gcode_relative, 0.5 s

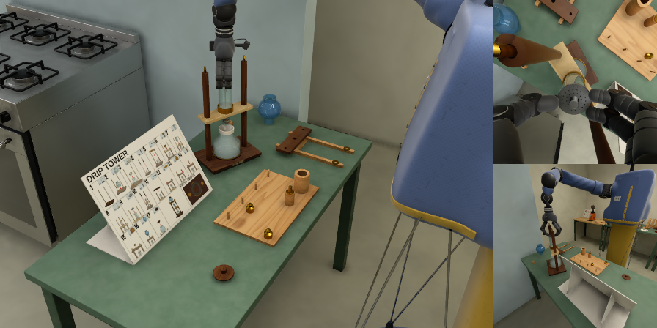R 855 -266 314, 2 1 -100, -46 89 0, 41, tips 0 -35 159, 15 29 160, -15 28 160. Base. Camera 11 1191 1136, 38 -73 -57, -89 -46 0

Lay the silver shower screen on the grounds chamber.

G91 G1 X-0.4 Y-0.7 Z0.0 A0.0 B0.0 C0.0 S130.8
M100 (thumb) 0.0 -52.7 20.8
M100 (index) 0.0 58.0 21.4
M100 (middle) 0.0 58.5 20.2
